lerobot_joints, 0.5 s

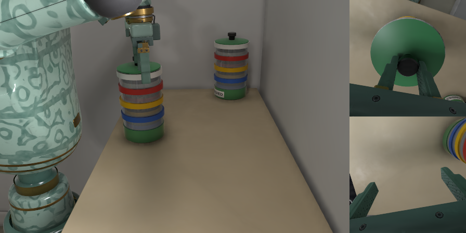R joints 112 24 -91 119 -110 107 -129, 353 -53 1098, 1 0 -100, -17 99 0, 110. L joints 106 46 -86 136 140 -113 128, 319 157 1084, 0 0 -100, 0 100 0, 32. Torso joints 351. Base. Camera 432 -853 1324, -1 92 -40, 100 -1 -4
{"right_j1.pos": 111.5, "right_j2.pos": 24.0, "right_j3.pos": -90.8, "right_j4.pos": 118.9, "right_j5.pos": -109.6, "right_j6.pos": 107.1, "right_j7.pos": -129.1, "right_grip.pos": 100, "left_j1.pos": 106.0, "left_j2.pos": 45.6, "left_j3.pos": -86.1, "left_j4.pos": 136.2, "left_j5.pos": 139.6, "left_j6.pos": -113.4, "left_j7.pos": 128.3, "left_grip.pos": 29, "t1.pos": 351.4, "forward.pos": 0.0, "left.pos": 0.0, "turn_left.pos": 0.0}

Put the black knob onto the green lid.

{"right_j1.pos": 111.5, "right_j2.pos": 24.0, "right_j3.pos": -90.8, "right_j4.pos": 118.9, "right_j5.pos": -109.7, "right_j6.pos": 107.0, "right_j7.pos": -129.0, "right_grip.pos": 100, "left_j1.pos": 105.4, "left_j2.pos": 46.0, "left_j3.pos": -86.2, "left_j4.pos": 136.1, "left_j5.pos": 139.0, "left_j6.pos": -113.3, "left_j7.pos": 127.7, "left_grip.pos": 49, "t1.pos": 351.4, "forward.pos": -0.1, "left.pos": 0.0, "turn_left.pos": 0.0}
